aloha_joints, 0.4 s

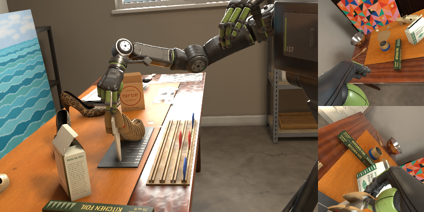R joints 61 23 -19 50 59 -77 -59, 676 -268 227, 19 -3 -98, 55 83 8, 0, tips 16 40 125, 24 53 126, 7 55 125, -10 43 56, -22 42 51. L joints 115 50 -76 114 85 -98 63, 443 184 484, 0 0 -100, -100 0 0, 96, tips 15 12 123, 21 -106 124, 4 -106 125, -13 -107 122, -28 -104 102. Torso joints 456. Base. Camera 967 943 625, -34 -89 -31, -92 38 -8
[1.999, 0.866, -1.320, 1.986, 1.476, -1.704, 1.096, 1.00, 0.015, 0.012, 0.123, 0.021, -0.106, 0.124, 0.004, -0.106, 0.125, -0.013, -0.107, 0.122, -0.028, -0.104, 0.102, 1.069, 0.409, -0.327, 0.881, 1.029, -1.345, -1.038, 0.00, 0.016, 0.040, 0.125, 0.024, 0.053, 0.126, 0.007, 0.055, 0.125, -0.010, 0.043, 0.056, -0.022, 0.042, 0.051, 0.456, 0.000, 0.000, 0.000]

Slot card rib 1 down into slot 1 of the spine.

[1.999, 0.866, -1.320, 1.985, 1.476, -1.704, 1.095, 1.00, 0.015, 0.012, 0.123, 0.021, -0.106, 0.124, 0.004, -0.106, 0.125, -0.013, -0.107, 0.122, -0.028, -0.104, 0.102, 1.068, 0.407, -0.327, 0.876, 1.029, -1.342, -1.042, 0.09, 0.016, 0.034, 0.125, 0.025, 0.060, 0.126, 0.007, 0.061, 0.125, -0.010, 0.042, 0.056, -0.022, 0.042, 0.051, 0.456, 0.000, 0.000, 0.000]
